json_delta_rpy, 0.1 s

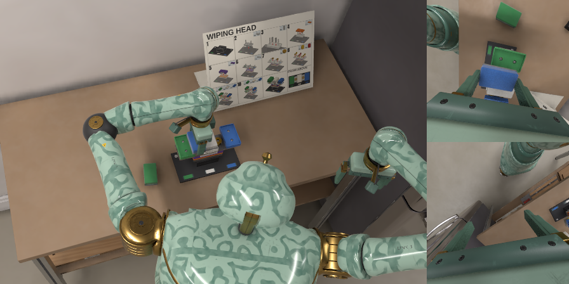R 300 -323 307, 0 0 -100, 0 100 0, 110. L 443 138 173, -1 1 -100, 92 39 0, 72. Base. Camera -336 135 1506, 50 -3 -86, 10 -99 9

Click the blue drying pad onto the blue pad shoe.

{"left": {"position": {"x": 14.3, "y": -22.2, "z": 2.8}, "grip": 0.56}}
